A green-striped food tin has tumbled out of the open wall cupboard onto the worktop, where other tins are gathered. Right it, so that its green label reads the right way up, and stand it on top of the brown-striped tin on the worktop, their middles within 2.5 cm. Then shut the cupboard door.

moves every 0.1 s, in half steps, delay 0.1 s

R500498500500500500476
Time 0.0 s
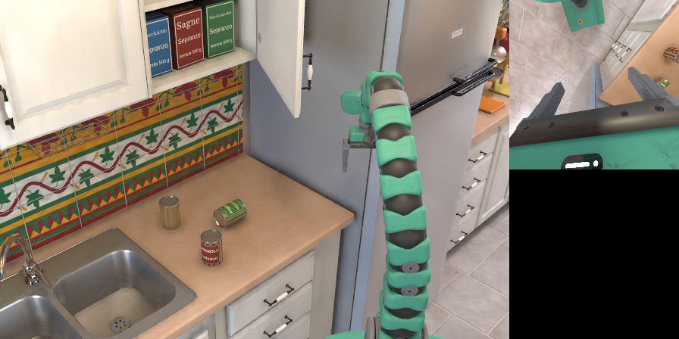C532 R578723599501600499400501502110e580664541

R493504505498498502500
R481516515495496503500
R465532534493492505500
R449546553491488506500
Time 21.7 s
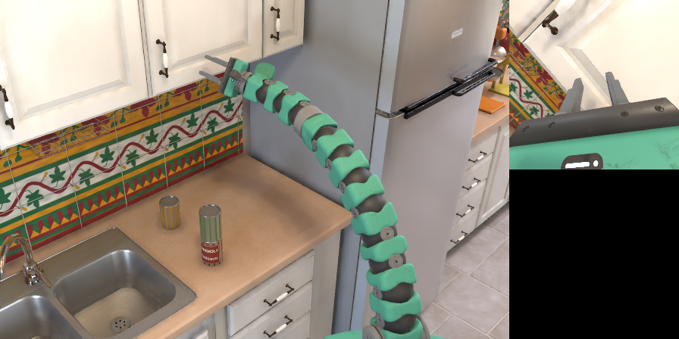C532 R460673671413480545535411528054e549694593

R562518431496498489540
R557516436496498491500
R542510451495498493500
R521506474
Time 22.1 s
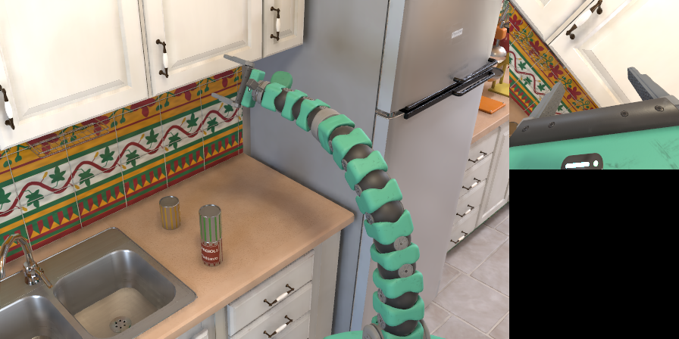C532 R473677658412485545531410531109e558685577

R508506491499498496500
R502500498
hold
hold
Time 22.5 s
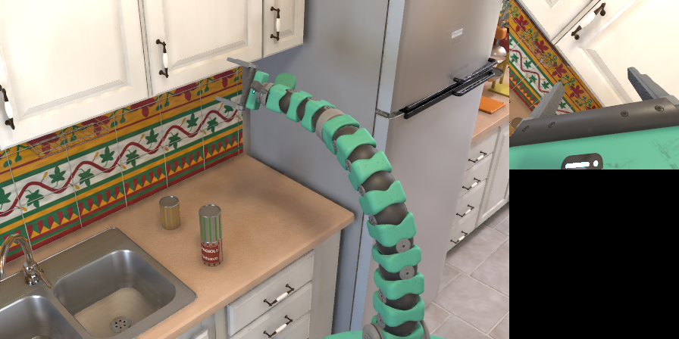C532 R475678656411487544529410532109e560683573

hold
hold
hold
hold
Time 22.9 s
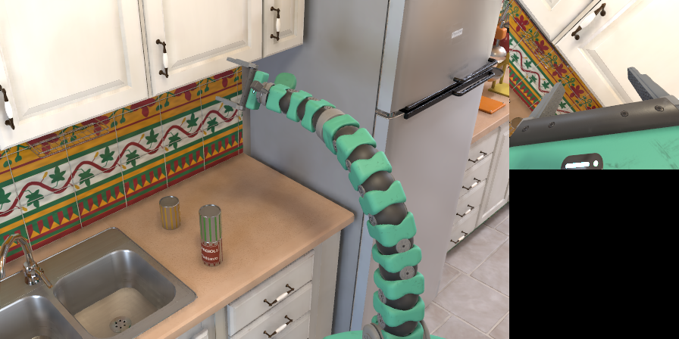C532 R475678656411488544529410532109e560683573

hold
hold
hold
hold
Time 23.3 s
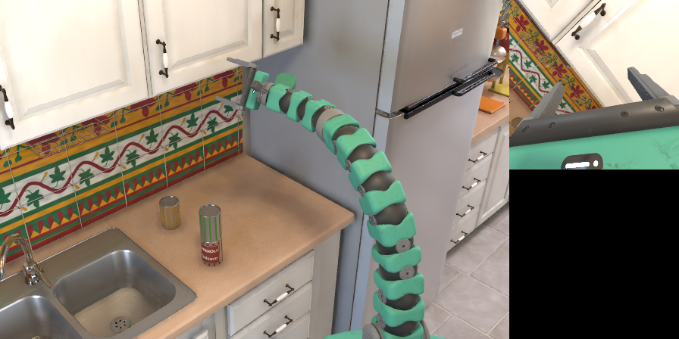C532 R475678656411488544529410532109e560683573

done
